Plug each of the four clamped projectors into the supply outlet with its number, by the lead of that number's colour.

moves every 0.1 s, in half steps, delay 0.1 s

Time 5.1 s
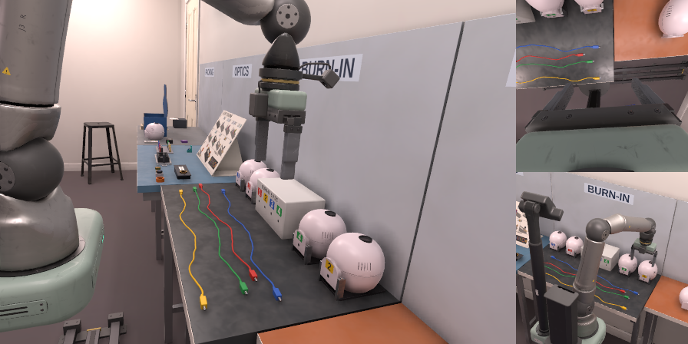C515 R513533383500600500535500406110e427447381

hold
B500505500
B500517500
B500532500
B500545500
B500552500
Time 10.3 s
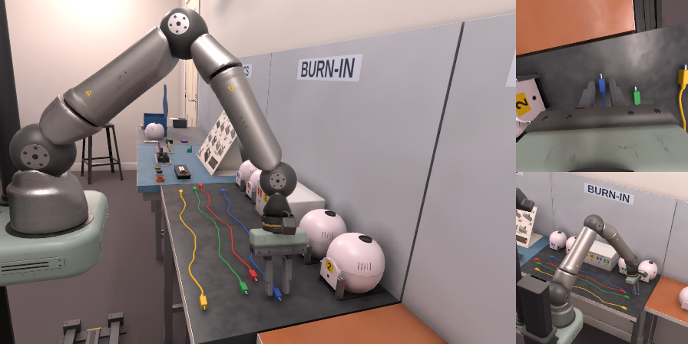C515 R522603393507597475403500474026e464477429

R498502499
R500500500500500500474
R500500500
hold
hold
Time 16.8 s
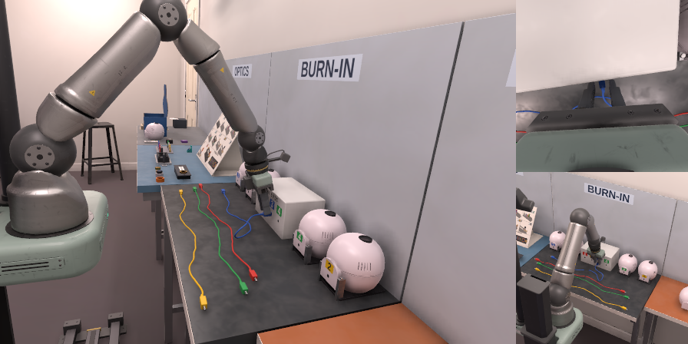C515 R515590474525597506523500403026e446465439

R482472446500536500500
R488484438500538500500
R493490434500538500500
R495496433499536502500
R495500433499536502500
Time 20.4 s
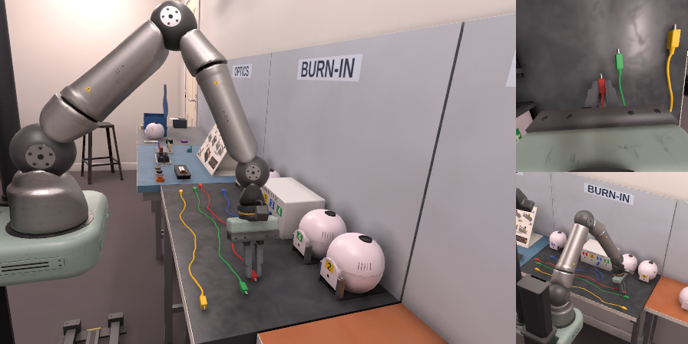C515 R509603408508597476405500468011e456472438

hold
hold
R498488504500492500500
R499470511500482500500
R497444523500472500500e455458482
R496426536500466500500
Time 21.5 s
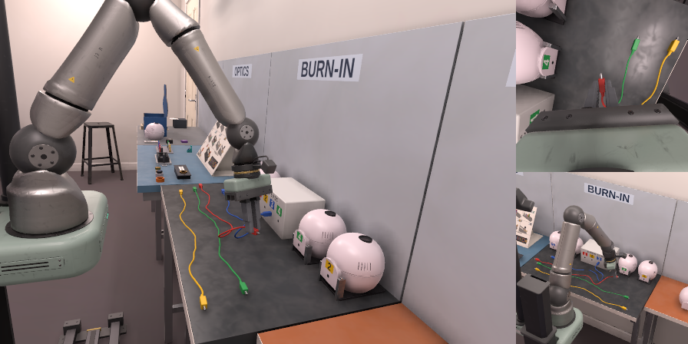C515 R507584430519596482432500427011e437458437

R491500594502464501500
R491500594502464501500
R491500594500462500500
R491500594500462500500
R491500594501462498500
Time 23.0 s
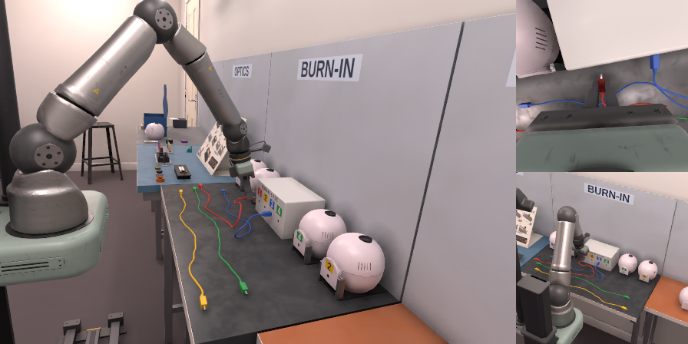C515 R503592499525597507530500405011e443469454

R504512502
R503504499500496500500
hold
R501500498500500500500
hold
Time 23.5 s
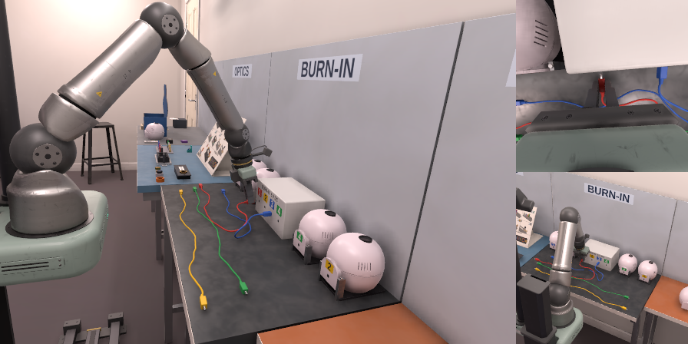C515 R504594499524597509535500406011e445470453

R505498503
R511498505
R513500506
R513502504
R515500505
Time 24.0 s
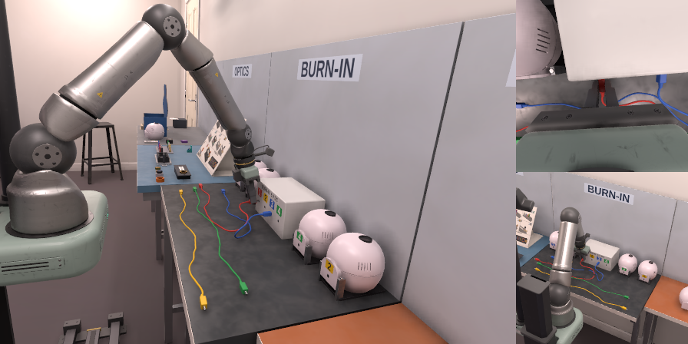C515 R506594500524597509535500406011e446471454

R519498507
R521498508
R524498510
hold
hold
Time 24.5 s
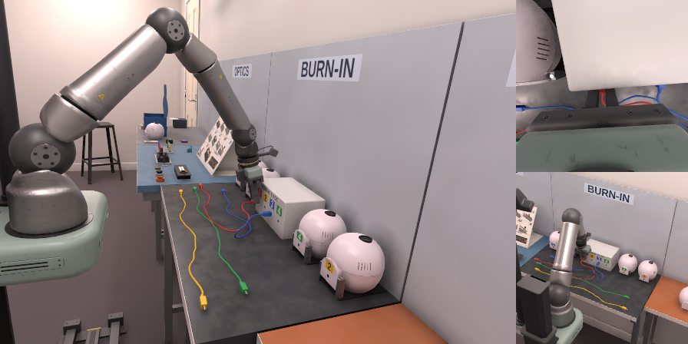C515 R508594501522597508535500406011e448473453

R509500504
R499500502
R497500501
hold
hold
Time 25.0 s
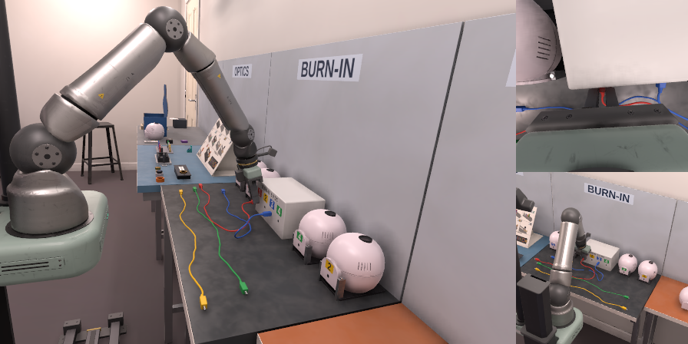C515 R508594501524597509535500406011e447472454

R498498499500500500515
hold
hold
R500500500
R498496499500496500500
R492486498500488500500
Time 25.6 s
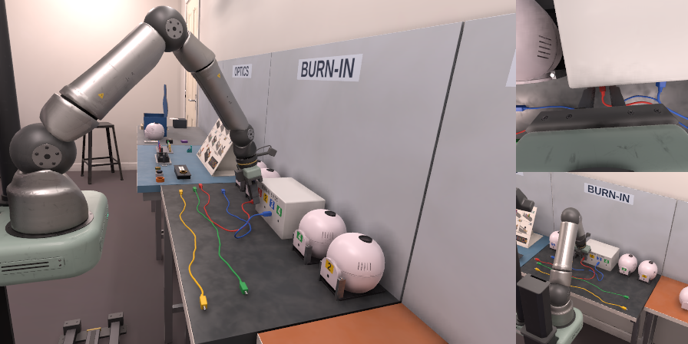C515 R507594501524597509536500407026e447472453

R480474499500480500500
R462460505500470500500
R450460515500466500500
R444470528500464500500
R442484540500464500500
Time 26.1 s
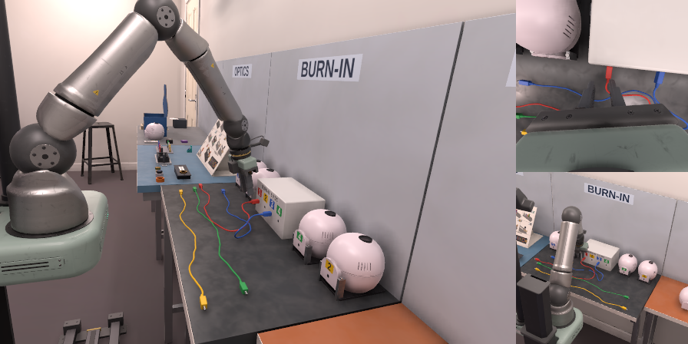C515 R498585503521597515558500418026e442465446

R441492547500464500500
R443498547500462500500
R446500549502462501500e509504500
R446502549502464501500e510508503
R446502549499464502500e506508510
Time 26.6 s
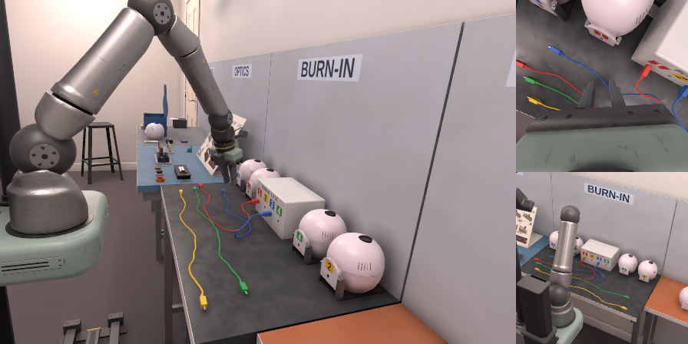C515 R483584516515596522583500444026e442465447

R444500550500464500500e505510512
R444498550500464500500
R445500548500464500500
R446502551500464500500
R446504551500464500500
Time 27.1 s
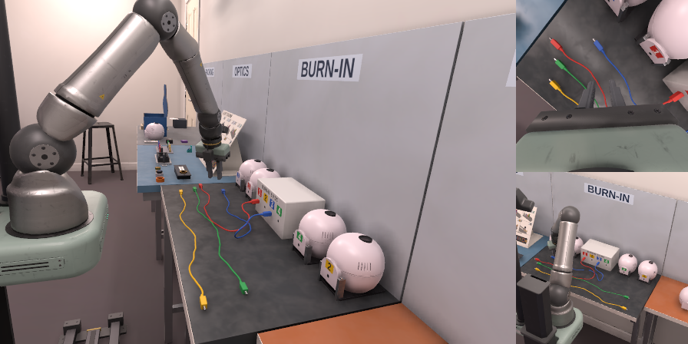C515 R467584530507597525597500475026e443468451

R445508548500464500500
R448516546502464501500
R451528545502464501500
R458536539500464500500
R465542530500464500500
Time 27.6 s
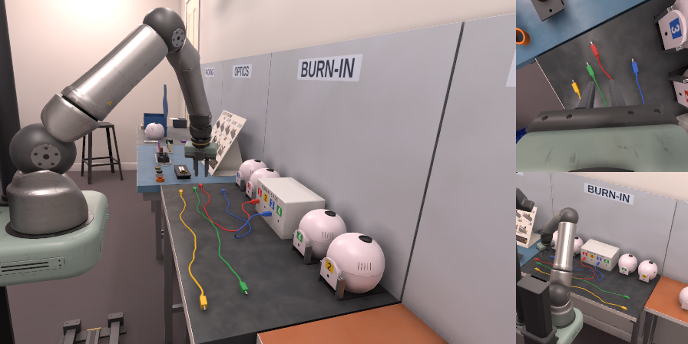C515 R453589543498597526599500510026e447476459

R477536520500468500500
R487526512500476500500
R495514506500484500500
hold
R500500500
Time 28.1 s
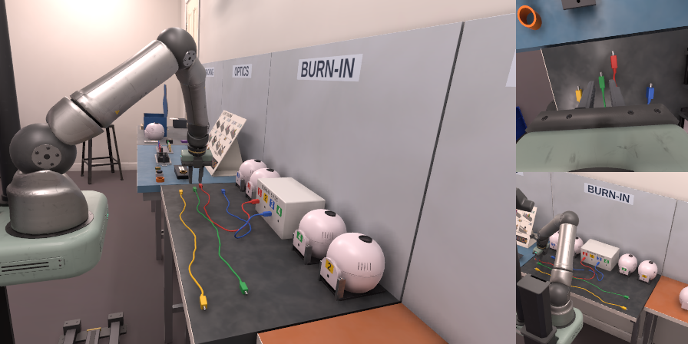C515 R448596547492597524594500533026e451482462

hold
hold
R500508500
R500516500
R497526501
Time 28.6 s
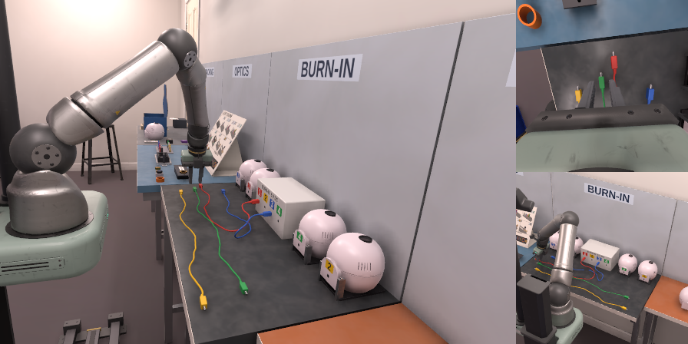C515 R448597547492597524594500533026e451483463

R497532501
R499526502
R500516500
hold
R500502500
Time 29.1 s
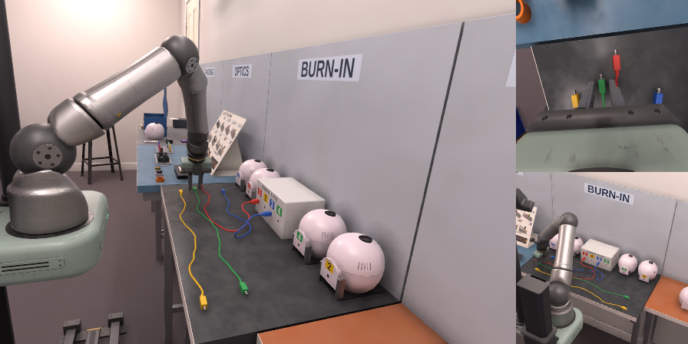C515 R448603547492597524594500533026e452486466

R500500500500500500474
hold
hold
hold
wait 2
R504486496500508500500
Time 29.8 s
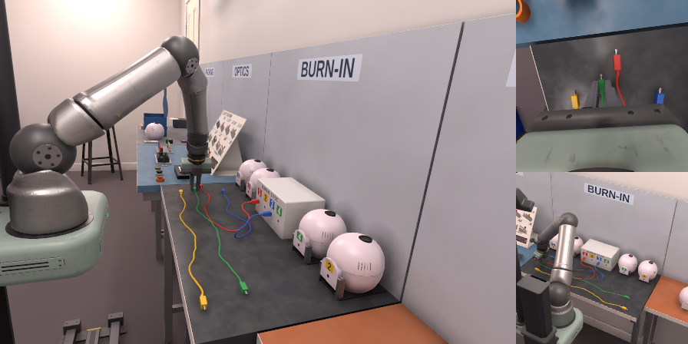C515 R448603547492597524594500533011e452486466

R510466489500516500500
R516436477500526500500
R527416464500534500500
R544424444500536500500
R556450427499536502500
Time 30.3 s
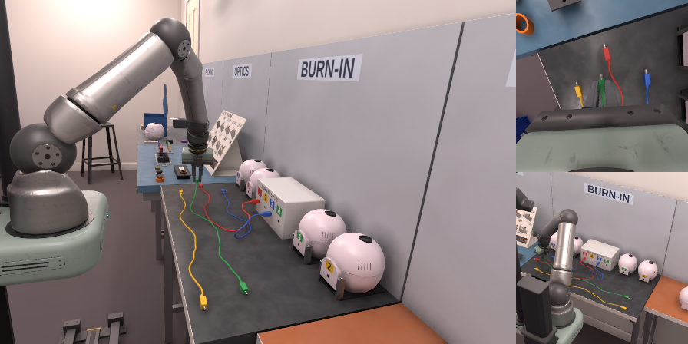C515 R453588541498596526599499511011e445472455

R563476418499536502500
R567494415500536500500
R569500411500536500500
R569500411500536500500
R569500411498536499500
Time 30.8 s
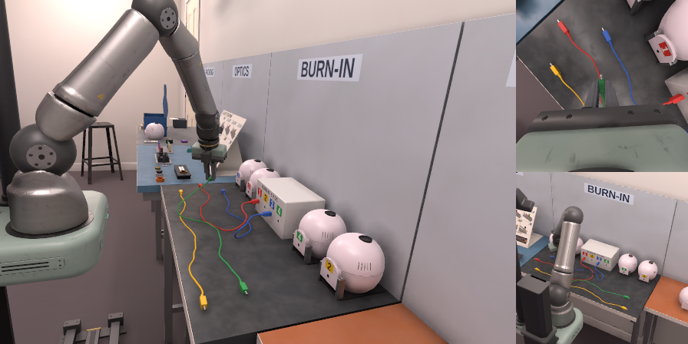C515 R471584517506596526597500476011e443463440

R568502413498536499500
R568500413500536500500
R566500412500536500500
R569500411500536500500
R568500413500536500500
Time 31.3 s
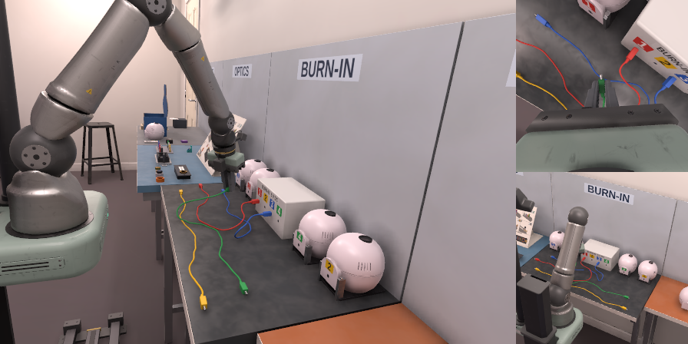C515 R490584493514596522583500444011e443461431

R568500413498536499500
R566500412498536499500
R568504413500536500500e517506470
R568510418500536500500e525512477
R562528439498536499500
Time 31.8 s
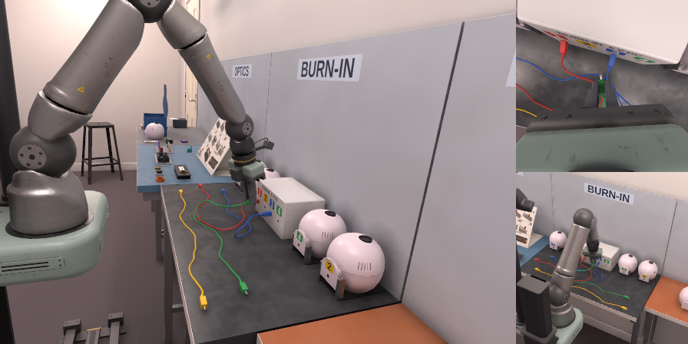C515 R509584468521597516559500419011e447462423

R549546464498536499500
R531544487500528500500
R516528499501520498500
R505514503
R501506503500504500500
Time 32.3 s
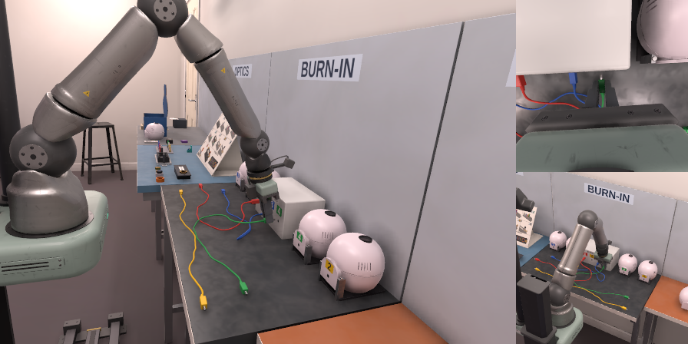C515 R518593461524597510536500407011e453467429

R501500498
hold
hold
R505500503
R512500504
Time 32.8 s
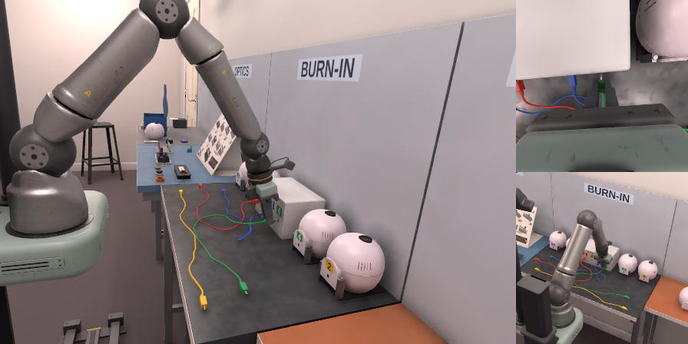C515 R519594462524597509535500406011e453467430

R513500504
R513500504
R515500505
R519500507
R521500508
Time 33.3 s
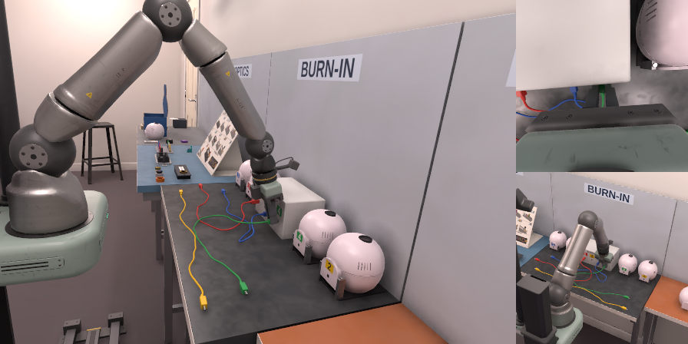C515 R522594463523597509535500406011e455469430

R521500508
R517500506
hold
hold
R507500504
R499500502
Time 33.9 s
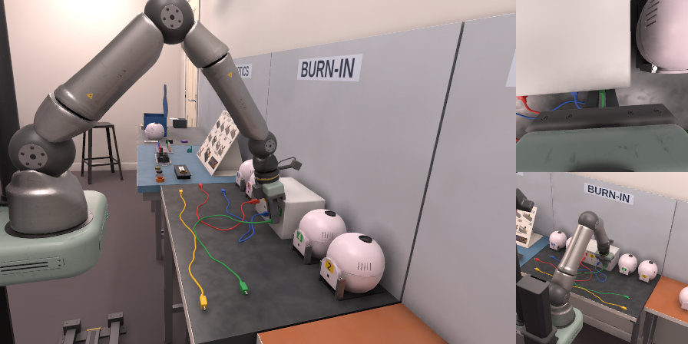C515 R522594463523597509535500406011e456469430

R497500501
hold
hold
R497500501500498500515
hold
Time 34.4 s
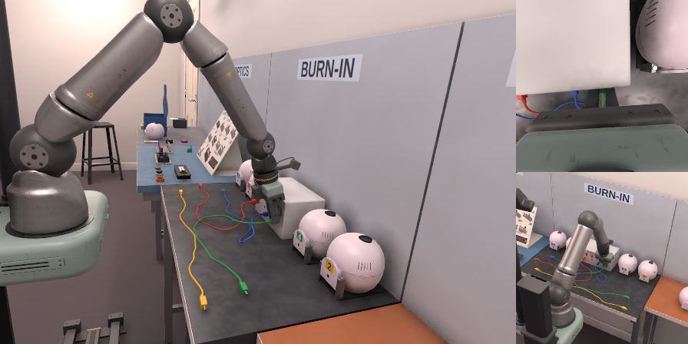C515 R522594463525596509535500406022e455469430

hold
hold
R496494498500506500500
R493486496500512500500
R483476489500520500500
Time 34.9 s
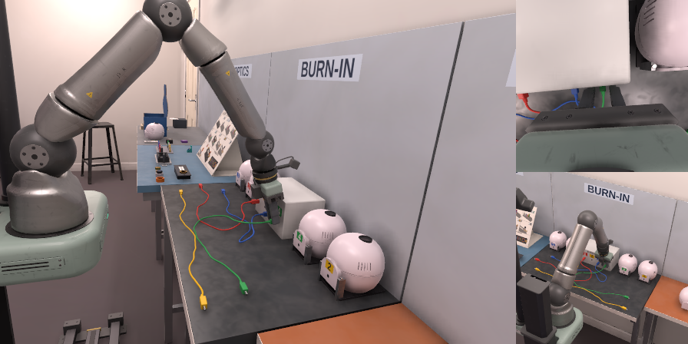C515 R521592463525596508531500405026e453468431

R474464476500530500500
R470462461500536500500
R473470446499538502500
R479482438499538502500
R483492436500538500500
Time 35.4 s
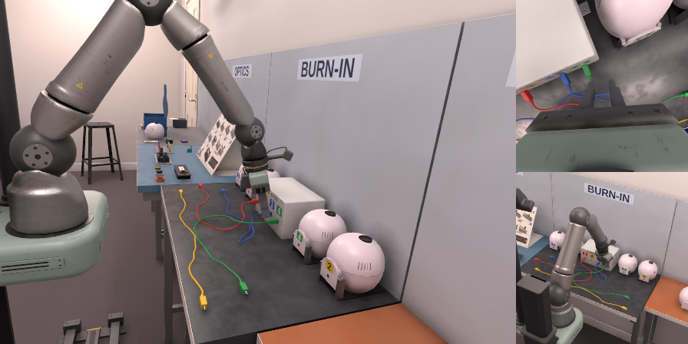C515 R514584451526597500498500400026e442460431

R486498433500538500500
R487500431500536500500
R487500431500536500500
R487500431499538502500
R489500432499538502500
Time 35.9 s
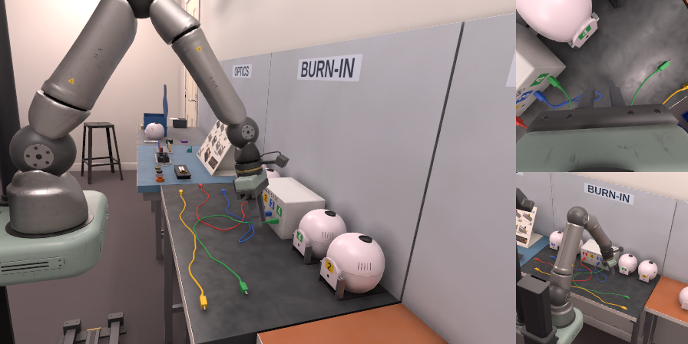C515 R511584432524597491463501407026e439458430

R486500433498536499500
R486500433498536499500
R488500434500538500500
R489506432500538500500
R487510431500536500500
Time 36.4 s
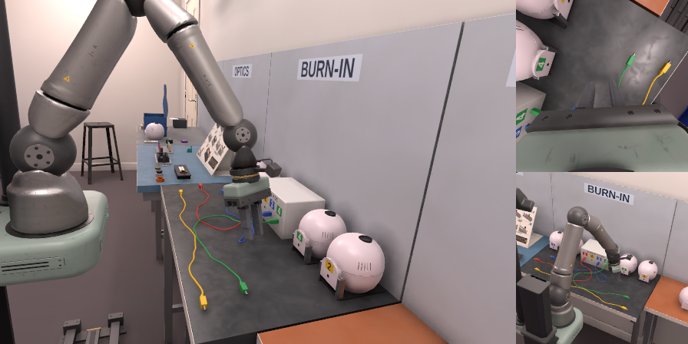C515 R507584413519597483433501426026e439458429

R487518436500536500500
R490530439499538502500
R492536449499538502500
R493540461498536499500
R494534472498532499500
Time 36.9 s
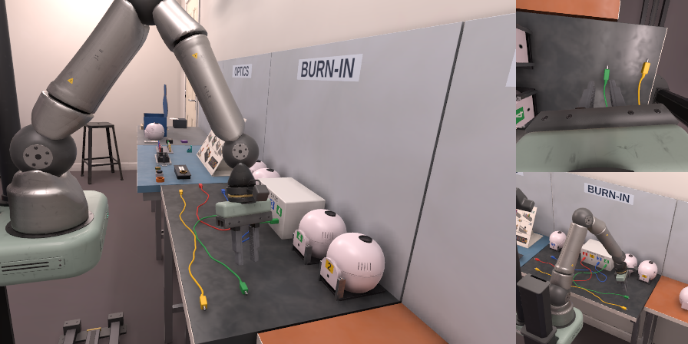C515 R505592398512597477411500454026e447463429

R496524485500524500500
R499512493500516500500
hold
R500502500
hold
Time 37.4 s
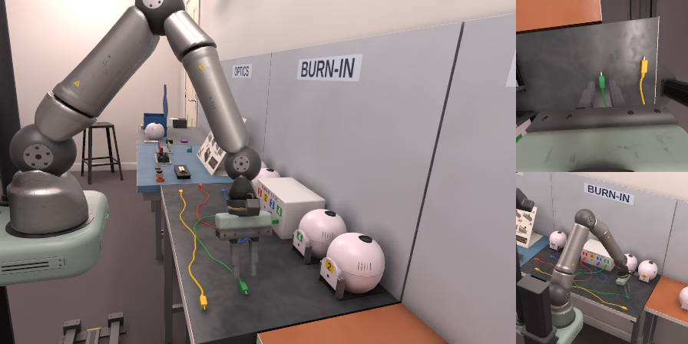C515 R504596396509597475406500466026e451465431

R500500500
R500504500
R500510500
R500520500500502500500
R501530498
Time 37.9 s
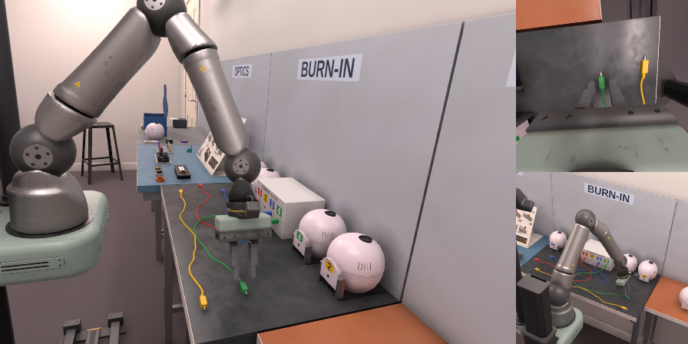C515 R504598396508597475406500467026e452467431

R503530499500502500500
R500522500
R499512502
hold
hold
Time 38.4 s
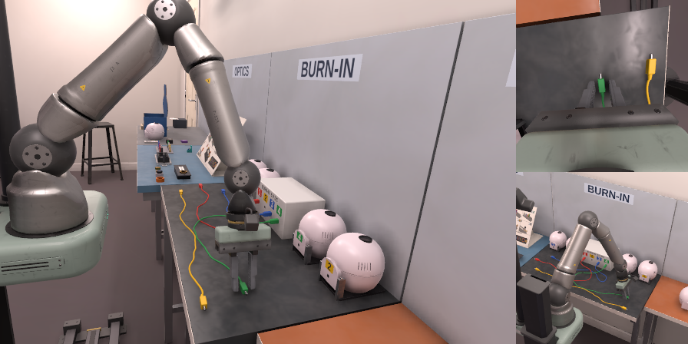C515 R504604396508597475405500468026e456470431

R500500500500500500474
hold
hold
hold
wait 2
R502492501500492500500
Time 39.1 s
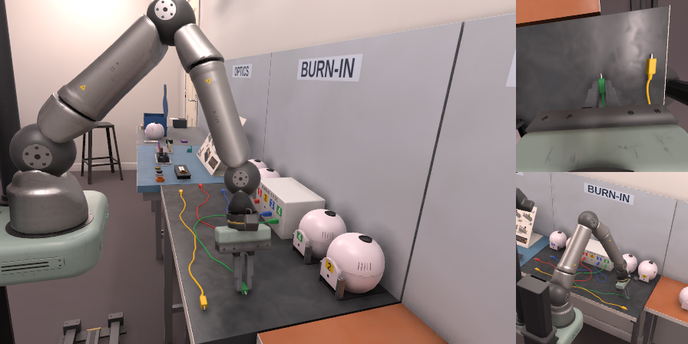C515 R504604396508597475405500468011e456470431

R504484504500482500500
R506470510500474500500
R510460516500466500500
R511456519500464500500
R514458521502464501500
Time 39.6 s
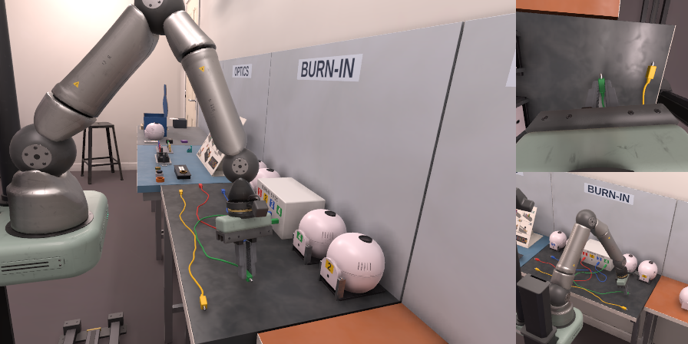C515 R506595399515596478417500444011e449464428

R518462527502462501500
R520468532500462500500
R522476538500462500500
R525484539500462500500
R527490540501464498500
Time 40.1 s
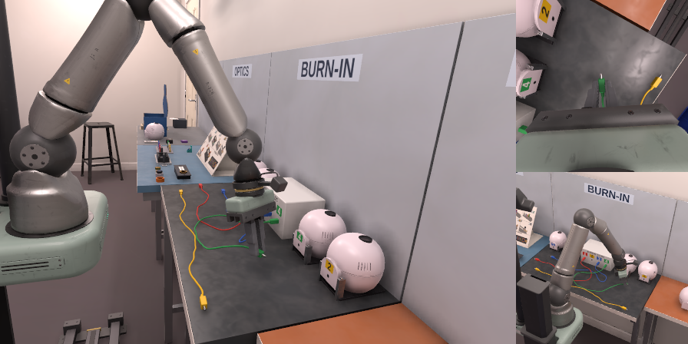C515 R512587408521597485443500418011e444459423

R528496543501464498500
R528500543500462500500
R528502543500462500500
R526500542500462500500e515508479
R526500542500462500500
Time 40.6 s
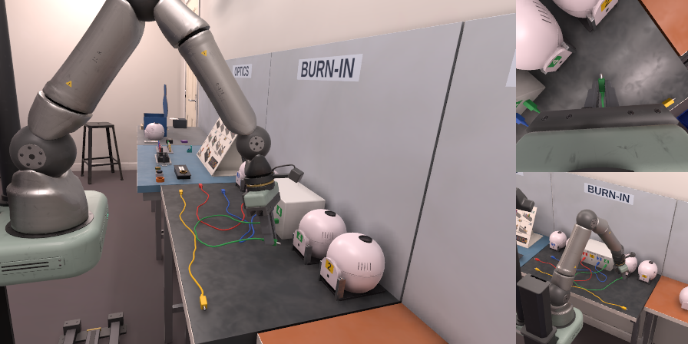C515 R519587420525597493476500403011e446461420

R529506541502464501500
R529512541502464501500
R528520534501462498500
R524528528501462498500
R521532520500462500500
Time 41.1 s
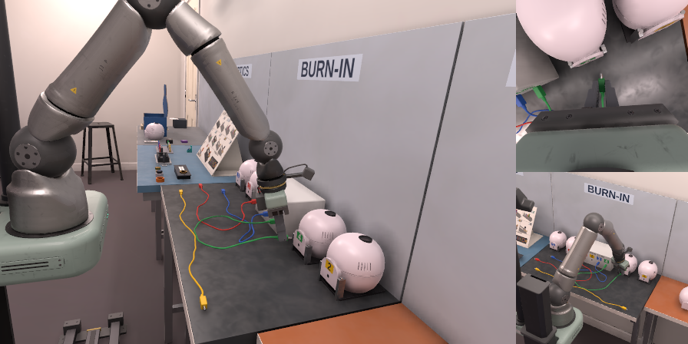C515 R527591430526597503512500401011e454466415

R516532513500464500500
R510524507500472500500
R506514501501480498500
R502506501500488500500
hold
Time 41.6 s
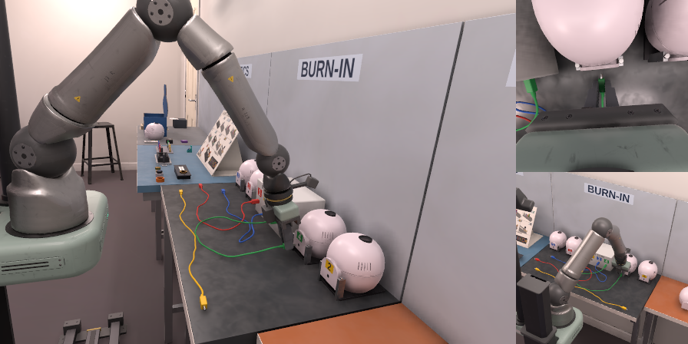C515 R530596432524597509535500406011e460471409

R500500500
hold
hold
hold
R505500503
R511500505
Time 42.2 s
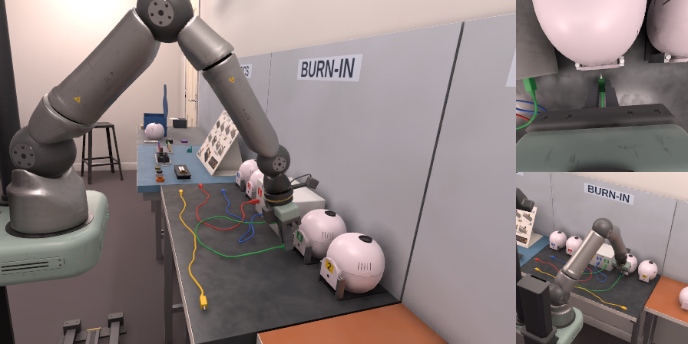C515 R530596432524597509535500406011e460471409

R513500504
R515500505
R515500505
R517500506
R521502508
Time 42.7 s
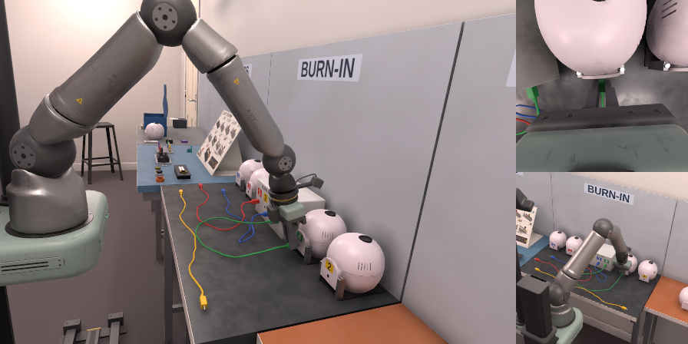C515 R533596433523597509535500406011e462473409

R521502508
R517502506
hold
hold
R507500504
R499500502
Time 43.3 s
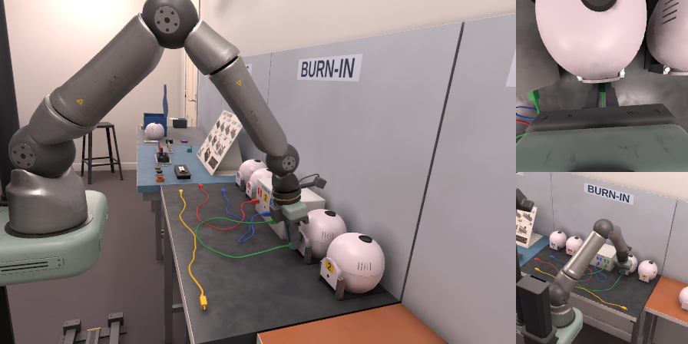C515 R534596433523597509535500406011e462473410

R497500501
hold
hold
R497500501500500500515
hold
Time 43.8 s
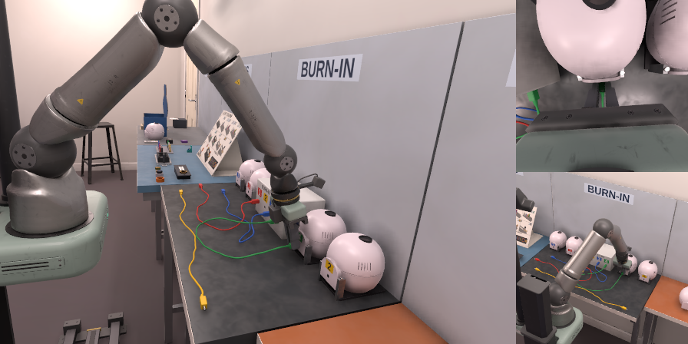C515 R534596433524597509535500406013e462473410

hold
hold
R496492498500496500500
R488480496500492500500
R473464500502484501500
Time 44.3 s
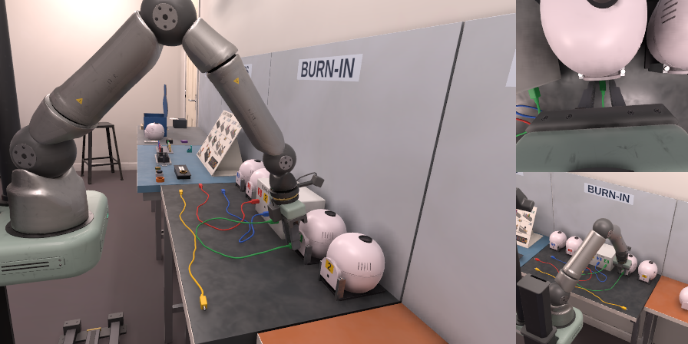C515 R532594433524597510538500407026e460471409

R452446512502476501500
R435446532500474500500
R428466556500472500500
R429486570500472500500
R434496574500472500500
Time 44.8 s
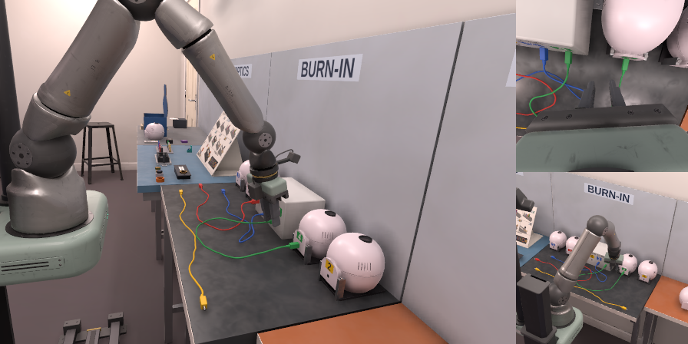C515 R516584444521596516559500420026e447461407

R434498579500472500500
R434500579499472502500
R431500580499472502500
R431502580500472500500
R432500578502472501500
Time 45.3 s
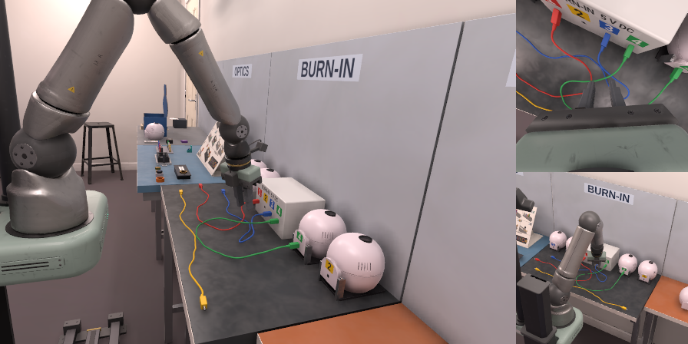C515 R497584466516597520579499438026e443458416

R435500577502472501500
R434500579500472500500
R431500580500472500500
R432500578500472500500
R435500577500472500500
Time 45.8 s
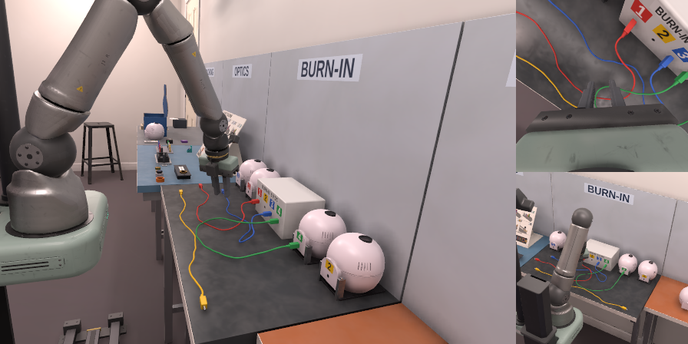C515 R480584486511597524591500459026e441458423

R434500579500472500500
R434500579502472501500e506510532
R432500578501472503500
R432500578499472502500
R434500579500472500500
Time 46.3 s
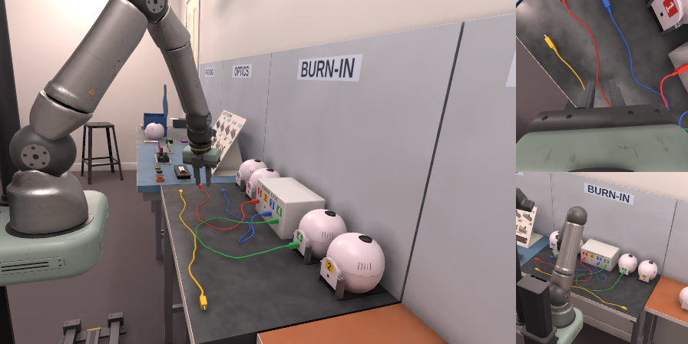C515 R459584510503597525599500488026e441460436

R434502579500472500500
R433508576500472500500
R433520576502472501500
R445534566502472501500
R456546552500472500500
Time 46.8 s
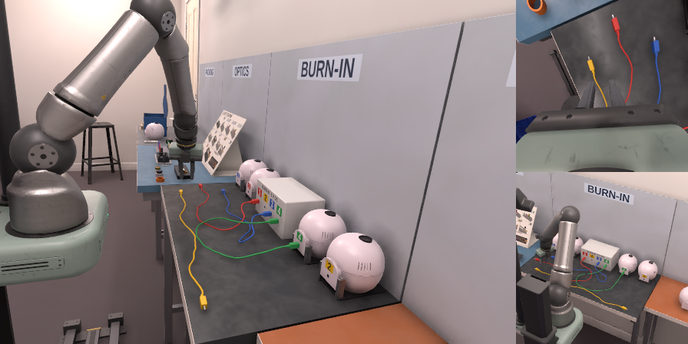C515 R442588530496597525599500515026e442467451

R469544536500474500500
R483534521503480499500
R493520510503488499500
R496506503500496500500
hold
